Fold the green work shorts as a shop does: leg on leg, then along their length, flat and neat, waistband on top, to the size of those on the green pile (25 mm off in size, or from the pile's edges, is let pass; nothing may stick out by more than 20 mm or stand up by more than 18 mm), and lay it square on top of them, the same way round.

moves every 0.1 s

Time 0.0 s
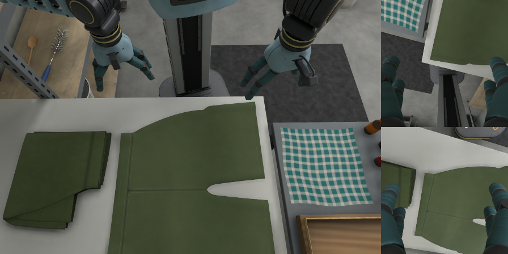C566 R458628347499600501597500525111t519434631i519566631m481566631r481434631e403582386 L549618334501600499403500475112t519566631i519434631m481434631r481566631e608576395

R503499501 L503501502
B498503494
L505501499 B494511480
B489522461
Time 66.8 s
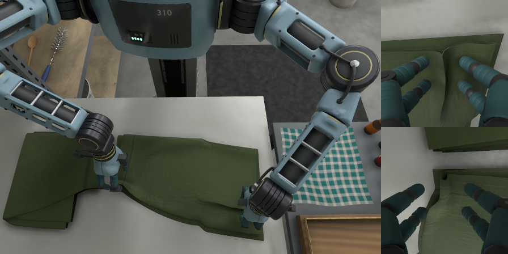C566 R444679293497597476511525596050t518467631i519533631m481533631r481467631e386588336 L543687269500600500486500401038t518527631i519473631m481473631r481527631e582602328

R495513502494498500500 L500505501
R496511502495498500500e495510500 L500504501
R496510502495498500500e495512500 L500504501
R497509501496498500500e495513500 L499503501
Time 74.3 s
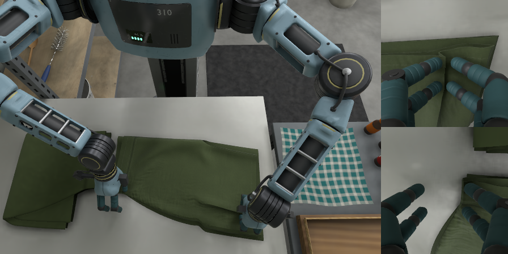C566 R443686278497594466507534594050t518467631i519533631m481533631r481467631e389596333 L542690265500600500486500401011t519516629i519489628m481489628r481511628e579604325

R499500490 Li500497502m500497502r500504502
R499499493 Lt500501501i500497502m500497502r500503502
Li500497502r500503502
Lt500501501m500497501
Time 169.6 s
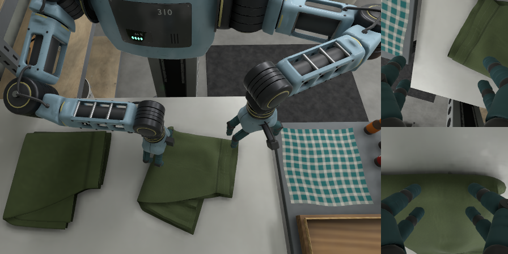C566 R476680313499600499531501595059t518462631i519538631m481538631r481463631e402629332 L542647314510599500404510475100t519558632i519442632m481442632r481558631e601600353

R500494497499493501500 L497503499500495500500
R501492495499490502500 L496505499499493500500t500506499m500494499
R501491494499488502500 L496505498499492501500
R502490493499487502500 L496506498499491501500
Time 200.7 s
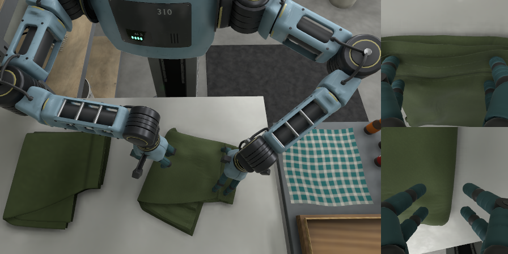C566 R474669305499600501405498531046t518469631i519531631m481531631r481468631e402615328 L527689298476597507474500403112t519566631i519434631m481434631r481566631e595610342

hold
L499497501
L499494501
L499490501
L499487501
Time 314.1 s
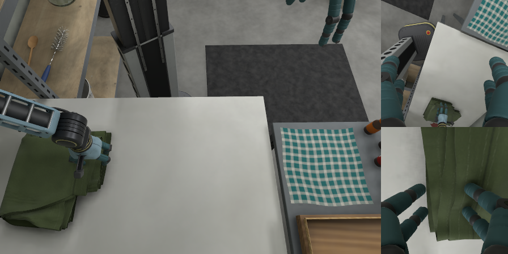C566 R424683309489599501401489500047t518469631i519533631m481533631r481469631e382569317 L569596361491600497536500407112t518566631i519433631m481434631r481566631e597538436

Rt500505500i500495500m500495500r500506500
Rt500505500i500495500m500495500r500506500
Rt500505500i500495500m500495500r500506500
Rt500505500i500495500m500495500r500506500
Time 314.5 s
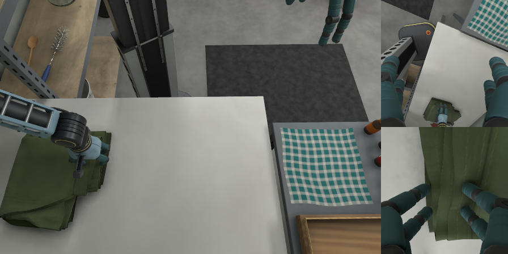C566 R423683309489599501401489500039t518475631i519530631m481530631r481475631e382569317 L569596361491600497536500407112t518566631i519433631m481434631r481566631e597538436

Rt500505500i500494500m500494500r500506500
Rt500505500r500506500
Rt500506500i500494500m500494500r500506500
Rt500506500i500494500r500506500
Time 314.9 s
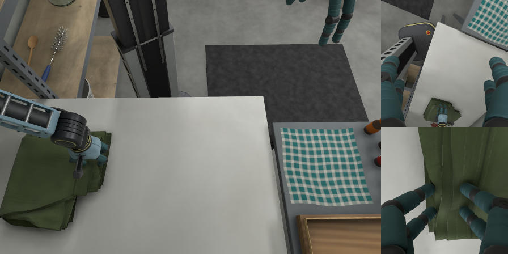C566 R423683309489599501401489500030t518481631i519528632m481529632r481481632e382569317 L569596361491600497536500407112t518566631i519433631m481434631r481566631e597538436

Rt500506499m500493499r500506499
R500502501t500506499i500493499r500507499
Rt500506499i500493499r500506499
R500501501t500505500m500498499r500503499
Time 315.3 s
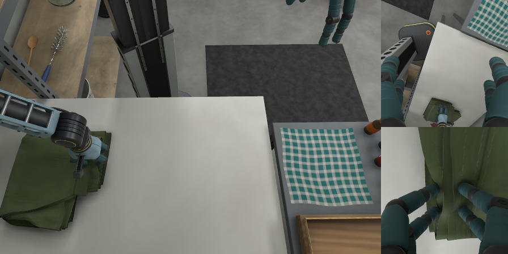C566 R423683309489599501401489500022t518487631i519526632m481527632r481487631e382569317 L570596361491600497536500407112t518566631i519433631m481434631r481566631e597538435

Rt500504500i500498499r500500499
Rt500505500m500499500r500499500
R500502501t500505500
Rt500505500i500499500m500499500
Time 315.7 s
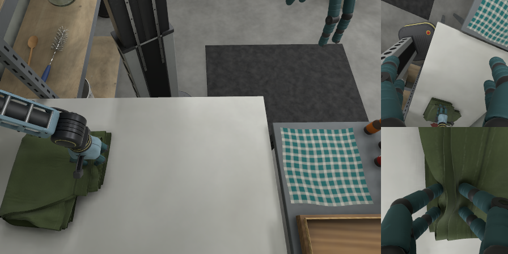C566 R423683309489599501401489500018t518492631i519526631m481528631r481486631e382569317 L569596361491600497536500407112t518566631i519433631m481434631r481566631e597538436

Rt500506500i500499500m500499500
R499501501t500506500
Rt500505498i500493499m500493499r500506498
Rt501515491i500474491m500474492r500524489
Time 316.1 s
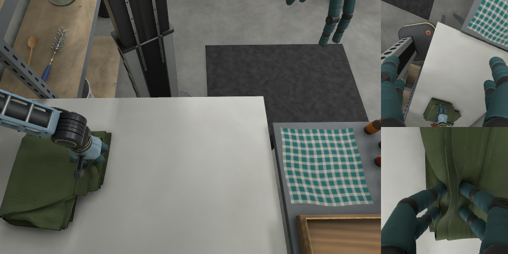C566 R424683309490599501401490499014t518497632i519527631m481528631r481487631e382569317 L570596361491600497536500407112t518566631i519433631m481434631r481566631e597538436

Rt501524483i500459480m500459481r500537476
R500502500t500525482i500457475m500458476r500535473
Ri500459475m500464478r500528478
R500502501r500527478
R499501501
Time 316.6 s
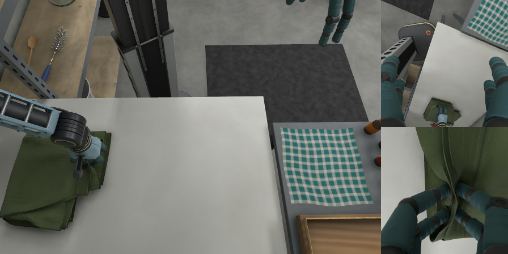C566 R423683309490599501401490499003t519502628i519521630m481518629r481501626e382569317 L570596361491600497536500407112t518566631i519433631m481434631r481566631e597538435

hold
R498502501
hold
R498501501
R498501500
R497502500
hold
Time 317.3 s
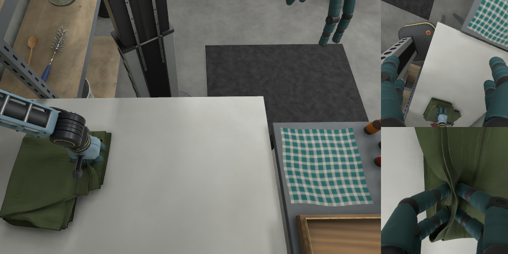C566 R423683309490599501401490499003t519502628i519521630m481517629r481501626e382568317 L570596361491600497536500407112t518566631i519433631m481434631r481566631e597538436

hold
R497501500i500459475
hold
R496502500
hold
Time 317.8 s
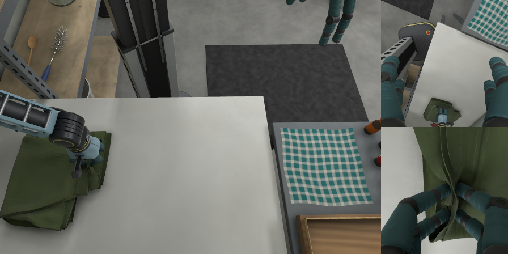C566 R423683309490599501401490499003t519502628i519521630m481517629r481501626e382568317 L570596361491600497536500407112t518566631i519433631m481434631r481566631e597538436

hold
R498501501
hold
R498502501
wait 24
Rr500526479
hold
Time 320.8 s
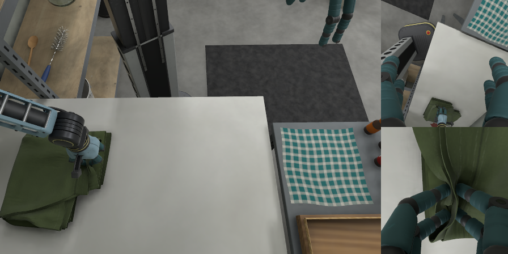C566 R422683309490599501401490500003t519502628i519521630m481518629r481502625e382568317 L570596361491600497536500407112t518566631i519433631m481434631r481566631e597538436

hold
R498500500
R498498500
R499496500
R499495501
R499494501
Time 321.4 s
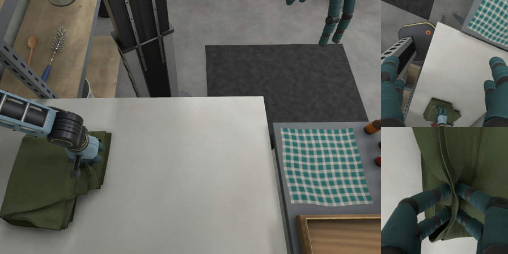C566 R422682309490599501401490500003t518502628i519521630m481518629r481502625e381567317 L569596361491600497536500407112t518566631i519433631m481434631r481566631e597538436

R499493502
R500494502
R500495502
R500496503500499500500
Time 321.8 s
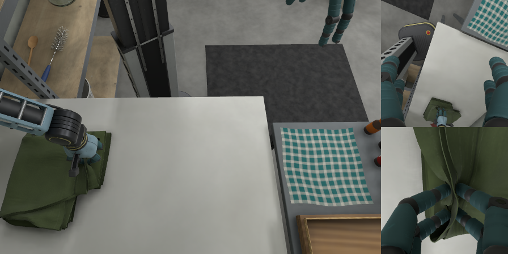C566 R422680310490599501401490500003t518502628i519521630m481518629r481502625e380566317 L569596361491600497536500407112t518566631i519433631m481434631r481566631e597538436

R500497504500498500500
R500497506500497500500
R501498507500496500500
R501498508
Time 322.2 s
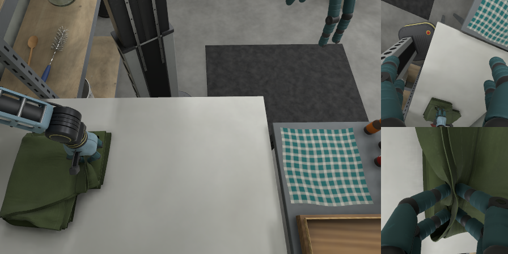C566 R422679311490599501401490497003t518502628i519521630m481518629r481501625e380565317 L569596360491600497536500407112t518566631i519433631m481434631r481566631e597538436

R501498508500497500500
R501499508
R501499508500497500500
R501499508
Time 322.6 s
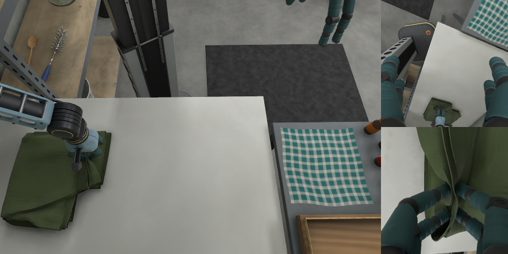C566 R423679313490599500401490494003t518502628i519521630m481518629r481501625e379565318 L569596361491600497536500407112t518566631i519433631m481434631r481566631e597538436

R501499507500498500500
R501499505
hold
hold
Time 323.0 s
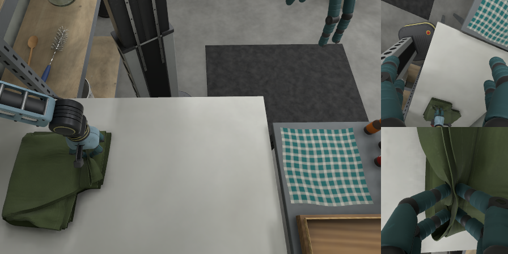C566 R423679315490599500401490492003t519502628i519521630m481518629r481501625e379566318 L569596361491600497536500407112t518566631i519433631m481434631r481566631e597538436

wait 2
R500501501500500499500
R500503501
R499505502499500498500
R499506502499500498500
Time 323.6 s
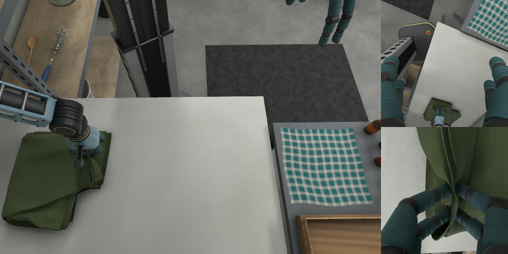C566 R423680315491600500401491492003t519502628i519521630m481518629r481501625e380566318 L569596361491600497536500407112t518566631i519433631m481434631r481566631e597538436

R500506502499500497500
R500506501
R500505501500500498500
R500504502500500498500
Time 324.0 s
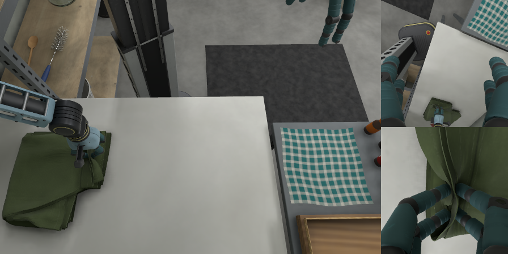C566 R423682315493600499401493492003t519502628i519521630m481518629r481501625e380567318 L569596361491600497536500407112t518566631i519433631m481434631r481566631e597538436

R500503502
hold
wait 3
R501500501t500522484i500460476m500465479r500525480
R502500501500500499500t500507494i500473487m500478489r500510492
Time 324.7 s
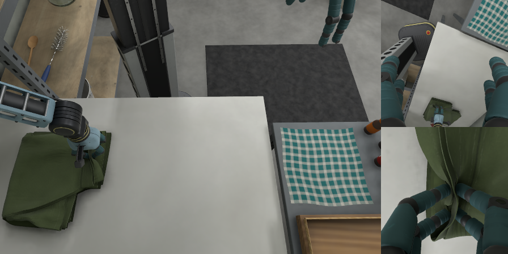C566 R423682315494600499401494492003t519501629i519520630m481518629r481501625e380567318 L569596361491600497536500407112t518566631i519433631m481434631r481566631e597538436

R503500501t500478503i500500499m500504500r500480505
R504500502t500461503i500519501m500521502r500460506
R504499502500500499500t500463501i500525501m500526502r500458504
R503499501500500499500t500476499i500525500m500526501r500471501
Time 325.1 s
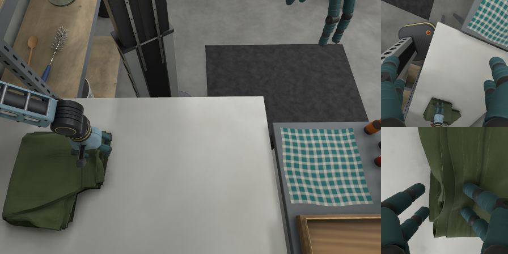C566 R425682316495600499400495492056t519464631i519536631m481535631r481465631e380567318 L569596361491600497536500407112t518566631i519433631m481434631r481566631e597538436

R503499501t500491499i500518499m500519499r500488499
R503500501500500498500t500498500i500506500m500512499r500497500
R503500501i500498500
R502500501i500495501m500502500r500501500
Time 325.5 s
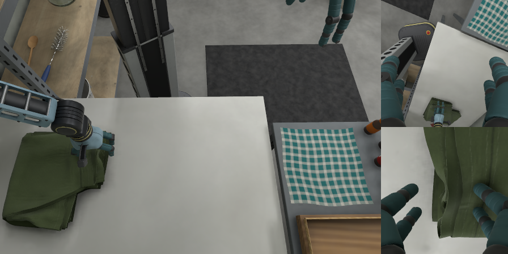C566 R426682316497600499400497492069t519459631i519544631m481549630r481459631e380568318 L569596361491600497536500407112t518566631i519433631m481434631r481566631e597538436

R502499501501499499500m500499500
R503499501m500497500
R504499501500500499500m500495501
R504500501500500499500i500499500m500493501
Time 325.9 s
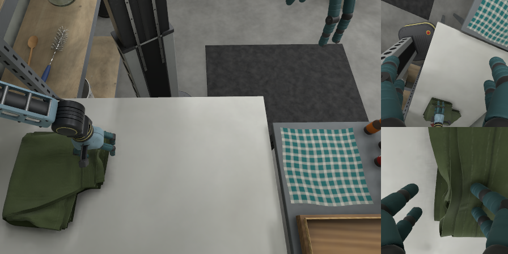C566 R427682316498600500400498491066t519459631i519542631m481546631r481459631e380568318 L569596361491600497536500407112t518566631i519433631m481434631r481566631e597538436

R503500501500500498500m500494501
R503500501m500495500
R503499501i500499500
R504499502500500499500m500497500
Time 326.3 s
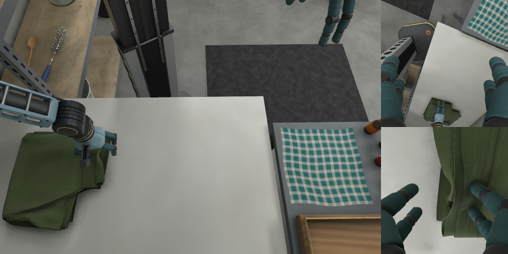C566 R428682316499600500400499491066t519459631i519541631m481542631r481459631e380568318 L569596361491600497536500407112t518566631i519433631m481434631r481566631e597538436

Rm500497500
R501500501
Ri500498500
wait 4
R502499501
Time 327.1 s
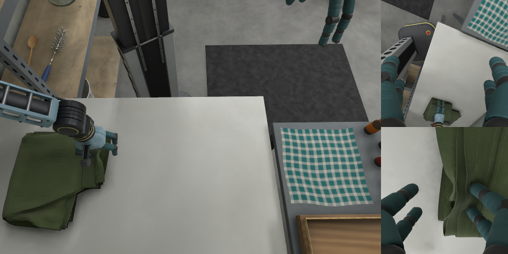C566 R429682316500600500400500491065t519459631i519541631m481540631r481459631e380568318 L569596361491600497536500407112t518566631i519433631m481434631r481566631e597538436

R504498501
R505498502
R505498502
R505499502
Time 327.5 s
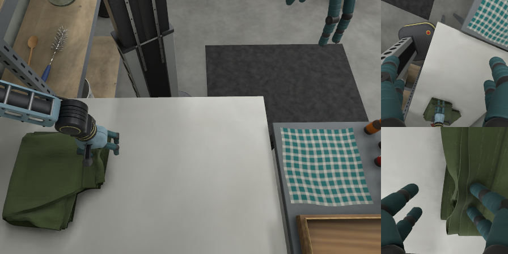C566 R430681316500600500400500491065t519459631i519541631m481540631r481459631e381568318 L569596361491600497536500407112t518566631i519433631m481434631r481566631e597538436

R506499501
R506499501
R506500501i500498499
R506500502
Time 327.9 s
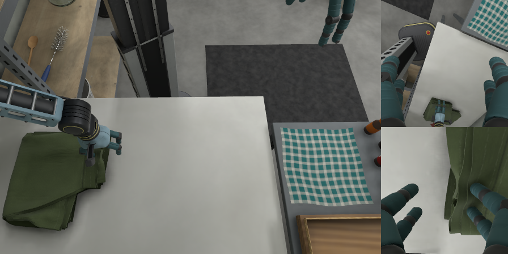C566 R432681316500600500400500491066t519459631i519541631m481540631r481459631e382569318 L569596361491600497536500407112t518566631i519433631m481434631r481566631e597538436

R506500502
R506500502i500498500m500499501
R506501502
R507501501
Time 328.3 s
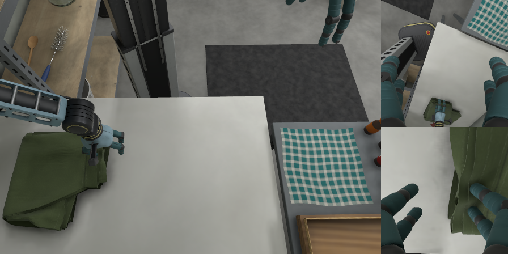C566 R434681317499600500400499491065t519459631i519541630m481542632r481459631e382570318 L569596361491600497536500407112t518566631i519433631m481434631r481566631e597538436

R507501501i500498501m500497500
hold
Rm500496500
hold
Ri500497500
hold
Rm500496499
hold
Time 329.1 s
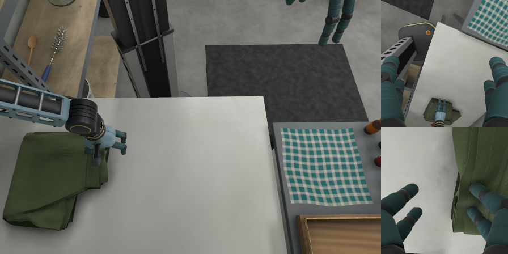C566 R436682316500600500400500491065t519459631i519540631m481540631r481459631e383571317 L569596361491600497536500407112t518566631i519433631m481434631r481566631e597538436

hold
hold
Rm500498500
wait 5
Rm500499501
hold
Ri500499500
hold
hold
R499500501
R498500501
R497501501
R496501501
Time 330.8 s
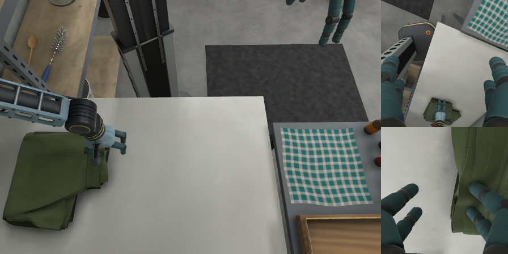C566 R436682317500600500400500491065t519459631i519540631m481540632r481459631e383571317 L569596361491600497536500407112t518566631i519433631m481434631r481566631e597538436

R495501501
R495500500m500500499
R495500500
R495500500
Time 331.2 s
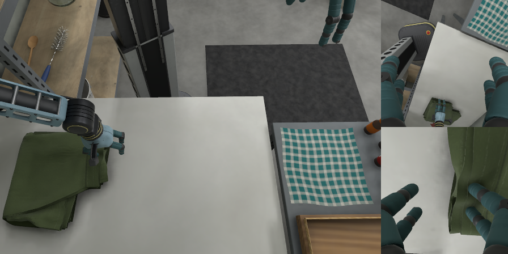C566 R434682316500600500400500491063t519459631i519539631m481539631r481459631e383570318 L570596361491600497536500407112t518566631i519433631m481434631r481566631e597538436

R494501501i500502501
R494501501m500502500
R495501501
R495500500i500502500
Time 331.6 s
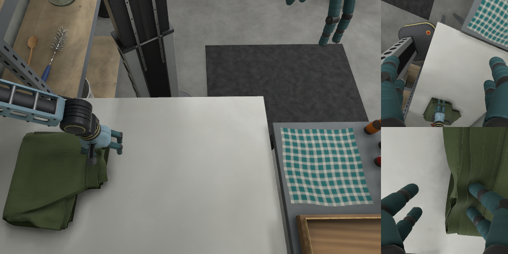C566 R433682317500600500400500491064t519459631i519540632m481540631r481459631e382570318 L570596361491600497536500407112t518566631i519433631m481434631r481566631e597538436

R495500500i500502500m500502500
R495500500
hold
R497500501
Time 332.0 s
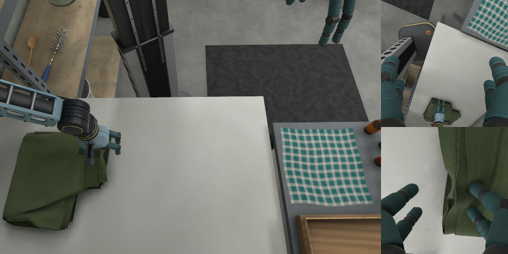C566 R431682316500600500400500491065t519459631i519540632m481541631r481459631e381569318 L569596361491600497536500407112t518566631i519433631m481434631r481566631e597538436

Ri500502499m500501500
hold
Rm500500501
Ri500500499
Ri500499500
hold
R499494501
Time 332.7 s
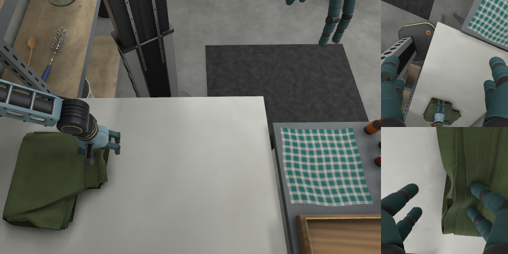C566 R431682317500600500400500491066t519459631i519541631m481541631r481459631e381569318 L569596361491600497536500407112t518566631i519433631m481434631r481566631e597538436

R499487501m500500499
R500481500
R500481500
R500485500501498500500
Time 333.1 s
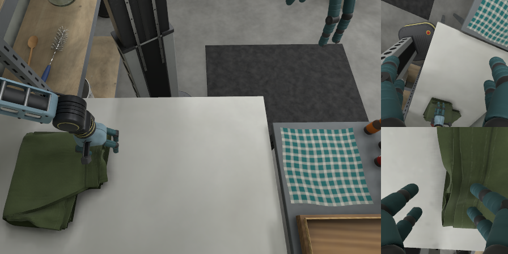C566 R431677317500600500400500491066t519459631i519541631m481540631r481459631e379566318 L569596361491600497536500407112t518566631i519433631m481434631r481566631e597538436

R500490500501495501500
R502495500502491502500
R504498499503487503500
R507500498504484504500
